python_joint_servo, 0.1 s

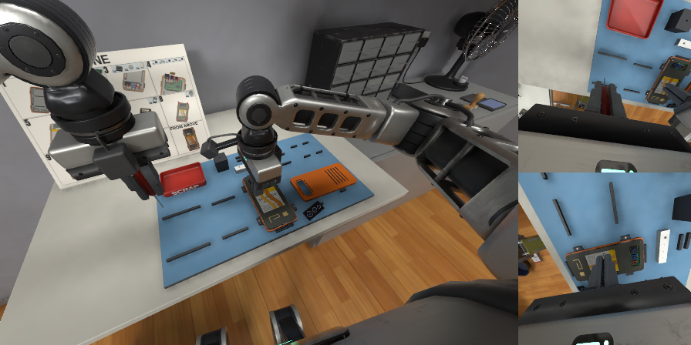R joints 74 31 -76 115 80 -101 -18, 373 -85 62, 1 0 -100, 99 15 1, 3. L joints 109 38 -95 120 106 -88 -90, 348 107 155, 0 0 -100, 16 -99 0, 12. Torso joints 383. Base. Head -15 47. Camera 117 -20 405, 65 -17 -74, -26 -97 0
right.servo_j([1.295, 0.549, -1.320, 2.003, 1.391, -1.760, -0.319])
right.gripper.move(0.003)
left.servo_j([1.901, 0.659, -1.656, 2.091, 1.854, -1.543, -1.565])
left.gripper.move(0.012)
torso.move(0.383)
base.move(0.000, 0.000, 0.000)
head.move(-0.260, 0.828)

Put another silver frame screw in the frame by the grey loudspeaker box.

right.servo_j([1.250, 0.587, -1.332, 2.191, 1.386, -1.772, -0.171])
right.gripper.move(0.000)
left.gripper.move(0.000)
head.move(-0.262, 0.828)
